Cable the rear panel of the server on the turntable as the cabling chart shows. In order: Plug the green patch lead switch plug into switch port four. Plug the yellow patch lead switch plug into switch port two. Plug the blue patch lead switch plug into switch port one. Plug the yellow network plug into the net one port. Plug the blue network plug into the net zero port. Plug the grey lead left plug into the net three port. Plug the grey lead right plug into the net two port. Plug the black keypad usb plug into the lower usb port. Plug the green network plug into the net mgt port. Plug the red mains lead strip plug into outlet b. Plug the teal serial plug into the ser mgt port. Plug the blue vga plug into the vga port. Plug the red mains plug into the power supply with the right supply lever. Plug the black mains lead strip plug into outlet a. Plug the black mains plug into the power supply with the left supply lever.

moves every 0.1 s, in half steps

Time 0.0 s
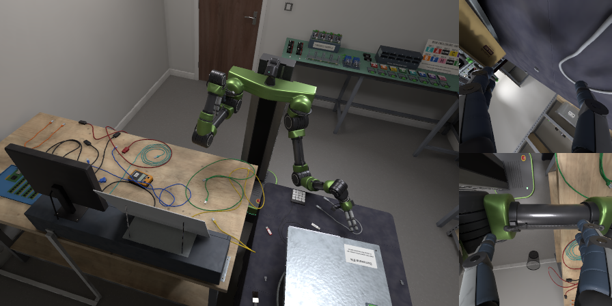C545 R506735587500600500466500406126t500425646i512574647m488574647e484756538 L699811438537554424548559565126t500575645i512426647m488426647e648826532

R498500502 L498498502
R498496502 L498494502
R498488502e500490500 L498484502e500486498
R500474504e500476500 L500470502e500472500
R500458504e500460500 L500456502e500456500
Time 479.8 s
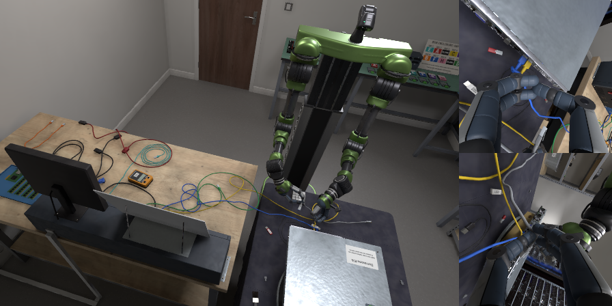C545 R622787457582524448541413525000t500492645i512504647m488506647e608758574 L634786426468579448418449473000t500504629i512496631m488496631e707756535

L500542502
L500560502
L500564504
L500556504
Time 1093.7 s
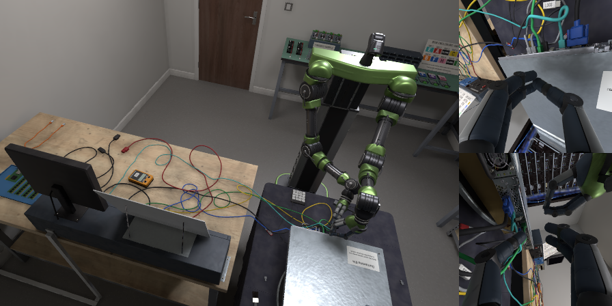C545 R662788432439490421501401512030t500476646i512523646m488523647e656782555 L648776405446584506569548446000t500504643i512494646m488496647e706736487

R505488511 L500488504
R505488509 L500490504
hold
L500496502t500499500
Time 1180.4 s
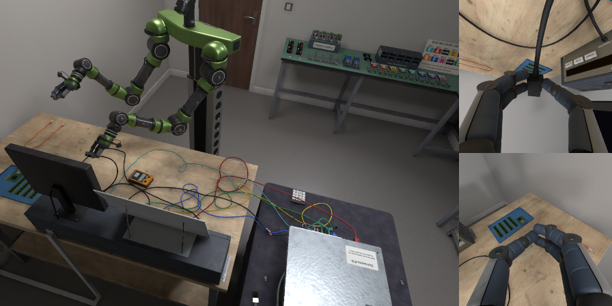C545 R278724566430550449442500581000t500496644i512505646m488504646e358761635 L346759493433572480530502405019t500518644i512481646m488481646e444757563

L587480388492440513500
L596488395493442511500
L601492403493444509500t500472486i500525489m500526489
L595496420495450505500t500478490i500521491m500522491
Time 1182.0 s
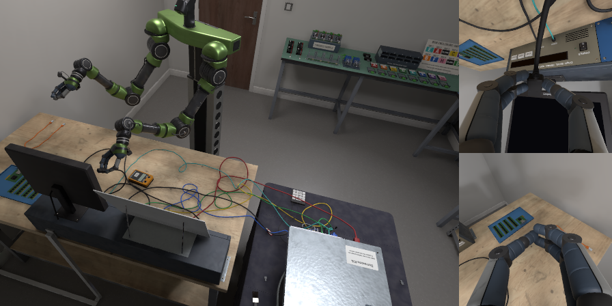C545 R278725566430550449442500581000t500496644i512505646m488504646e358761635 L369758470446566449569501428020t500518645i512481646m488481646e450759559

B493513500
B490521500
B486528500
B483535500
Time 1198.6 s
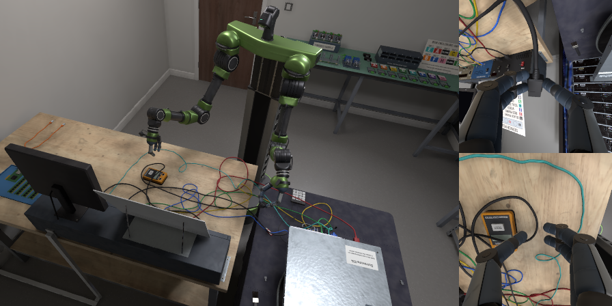C545 R415783528500600501524499597026t500478646i512521647m488521646e476763600 L565758430446566448570501428019t500518645i512482646m488482646e597772540

R516584502498500500500
R516584502
R512576502
R508564503
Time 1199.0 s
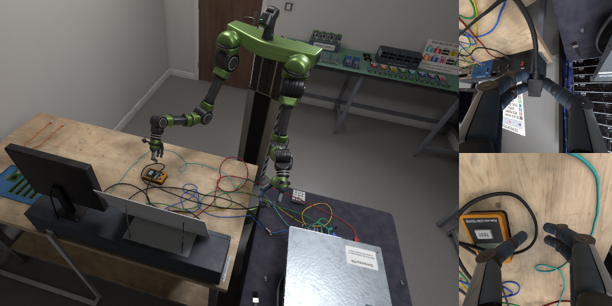C545 R418796528500600500524500597026t500478646i512521647m488521646e480766604 L565758431446566448570501428019t500518645i512482646m488482646e597772540

R504554503
R502544502
R502534502
R502524502
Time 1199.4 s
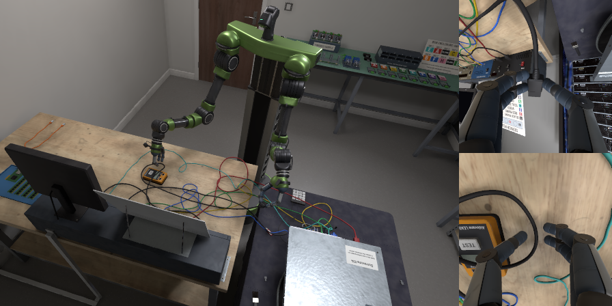C545 R418804528500600500524500597026t500478646i512521647m488521646e482767605 L565758430446566448570501428019t500518645i512482646m488482646e597772540

hold
R500506502
hold
hold
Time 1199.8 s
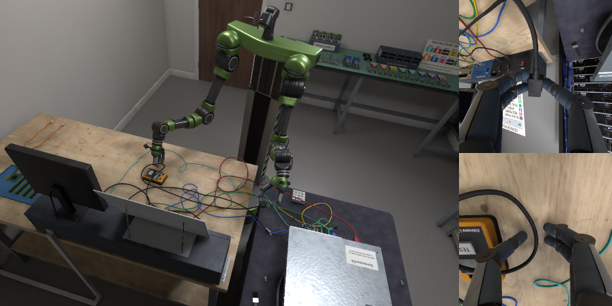C545 R418806528500600500524500597026t500478646i512521647m488521646e482768606 L565758430446566448570501428019t500518645i512482646m488482646e597772540

hold
hold
hold
hold
R498498502
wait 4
Rt500505500i500495500m500495500
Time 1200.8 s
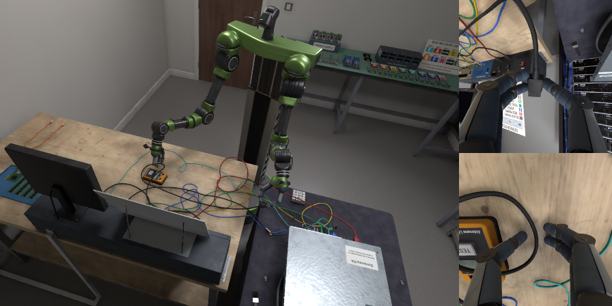C545 R418806528500600500524500597026t500478646i512521647m488521646e482768606 L565758430446566448570501428019t500518645i512482646m488482646e597772540

hold
Rt500505500i500495500m500495500
Rt500505500i500495500m500495500
Rt500505500i500495500m500495500
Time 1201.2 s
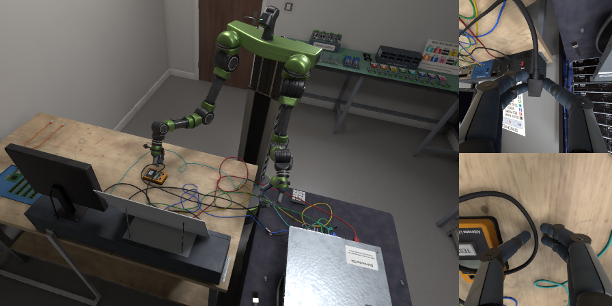C545 R418806528500600500524500597014t500484646i512515647m488515647e482768606 L565758430446566448570501428019t500518645i512482646m488482646e597772540

Rt500505500i500495500m500495500
Rt500505500i500495500m500495500
Rt500505500i500495500m500495500
Rt500505500i500495500m500495500
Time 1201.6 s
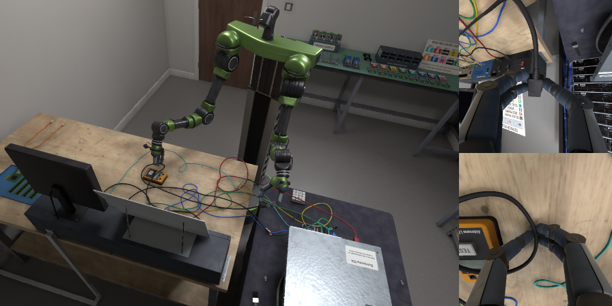C545 R418806528500600500524500597004t500489646i512510647m488511647e482768606 L565758430446566448570501428019t500518645i512482646m488482646e597772540

Rt500506500i500494500m500494500
Rt500502499i500493499m500493499
Ri500492499m500492499
Rt500507498i500495498m500495498
R500502502t500512495i500493496m500493496
Rt500516493i500490495m500490495
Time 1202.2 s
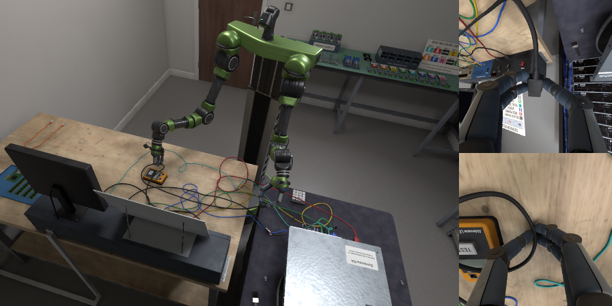C545 R418806528500600500524500597002t500489647i512508648m488509648e482768606 L565758430446566448570501428019t500518645i512482646m488482646e597772540

Rt500517493i500489495m500489495
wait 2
R500490504
R502480504
R500466502
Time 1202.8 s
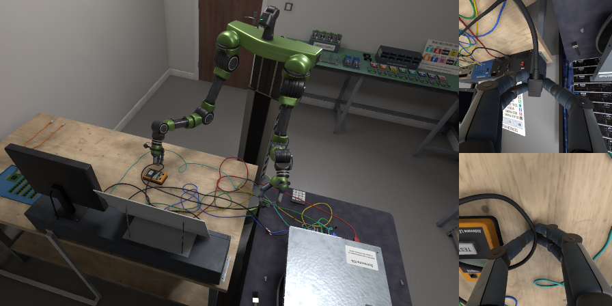C545 R418805528500600500524500597001t500490647i512508648m488509648e482768606 L565758430446566448570501428019t500518645i512482646m488482646e597772540

R500456500
R500444496500502500500
R501434490500506500500
R500424486500508500500
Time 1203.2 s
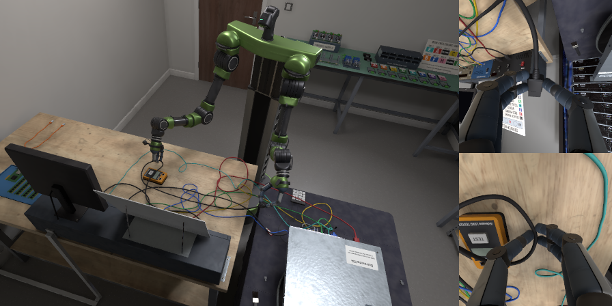C545 R418798527500600500525500597001t500490647i512508648m488509648e480766604 L565758431446566448570501428019t500518645i512482646m488482646e597772540

R500420484500510500500
R500420484500510500500
R500420482500510500500
R500420484500510500500
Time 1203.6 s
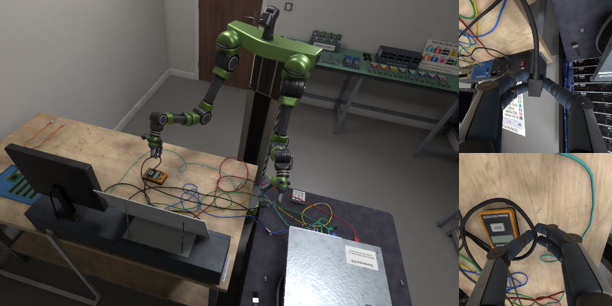C545 R417785525500600500531500595001t500490647i512508648m488509648e478764600 L565758430446566448570501428019t500518645i512482646m488482646e597772540

R500422484500508500500
R499442490500506500500
hold
hold
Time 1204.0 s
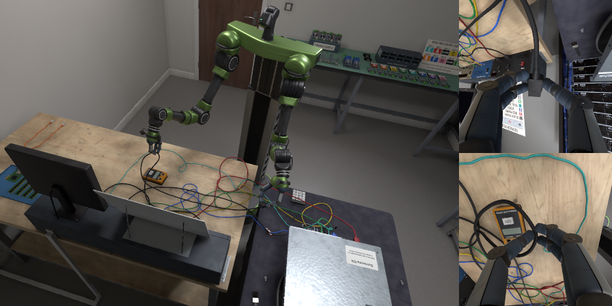C545 R417776522500600500534500594001t500490647i512508648m488509648e475760596 L565758430446566448570501428019t500518645i512482646m488482646e597772540

hold
hold
hold
R519498492498496500500 L529496508500496500500
R538496481496490500500 L559496517500492500500
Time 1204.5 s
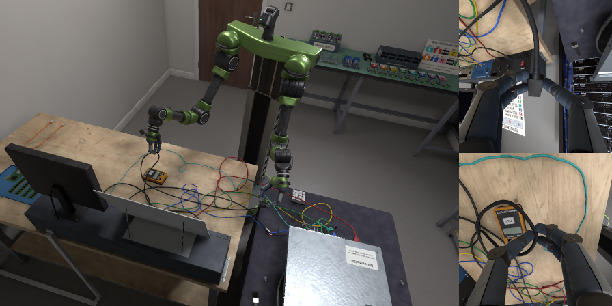C545 R417775522500600500534500594001t500490647i512508648m488509648e475760595 L566758431446566448570501429019t500518645i512482646m488482646e597772541

R559494473494486501500 L590494525500486500500
R570492467494482501500 L608492529500484500500
R576492462492482501500 L619492532500482500500
R578494460492480501500 L621492533500480500500
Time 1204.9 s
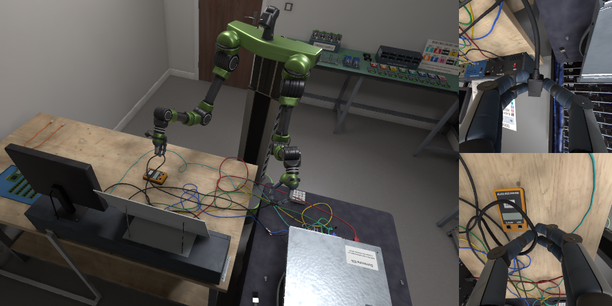C545 R427774517500600496526503597001t500490647i512508648m488509648e479762595 L581757434450566444575501434019t500518645i512482646m488482646e601774545

R578494460492480501500 L623492533500480498500
R578492460492480501500 L621492533500480498500
R578492462492480501500 L621492533500482498500
R578492462492480501500 L623490533500482498500
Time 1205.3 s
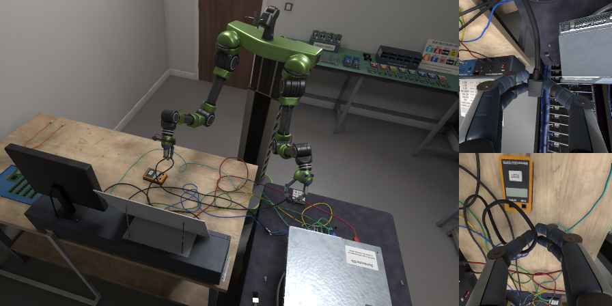C545 R439773510499600492515508599001t500491647i512508648m488509648e484763594 L600756439456566439582501443019t500518645i512482646m488482646e605775549

R578494462492480501500 L623492533500480500500
R580494460492480499500 L623490533500480500500
R578494460492480499500 L621492533500480500500
R578492460492480499500 L621490533500480498500
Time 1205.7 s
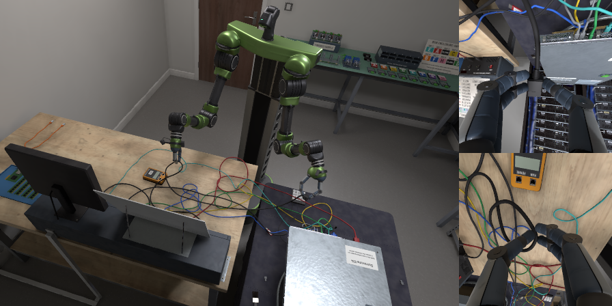C545 R450773504500599489506511599001t500491647i512508648m488509648e488764593 L617755443462566435587502450019t500518645i512482646m488482646e609775551

R578492462492480501500 L621490533500480498500
R576492462492480501500 L619490534500482498500
R567494468494482501500 L604492529500484498500
R553496473494486501500 L586494526500486498500
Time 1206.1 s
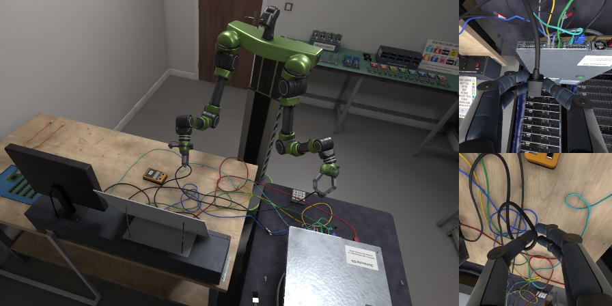C545 R464772497501599485494515599000t500491647i512508648m488509648e492764591 L638754449469566431592501460019t500518645i512482646m488482646e613775552

R534496484 L555496517
L530496510
R506498499498498498500
hold
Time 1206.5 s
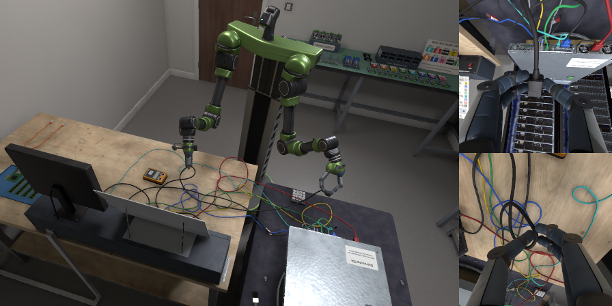C545 R468772495501599483490517598000t500491647i512508648m488509648e494764590 L645753450472566430593501464019t500518645i512482646m488482646e615775552

hold
hold
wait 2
L499498504
L497498506
